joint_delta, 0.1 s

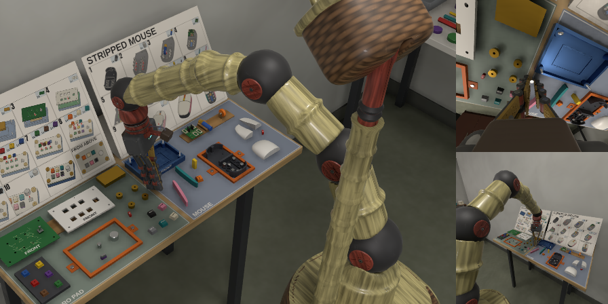R joints -23 27 22 76 -3 68 -9, 588 222 30, -20 -15 -97, 56 -83 1, 9. Torso joints 46. Base. Camera -556 874 1327, 59 -46 -67, -57 -82 6

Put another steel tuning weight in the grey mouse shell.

R500496497500500507500498
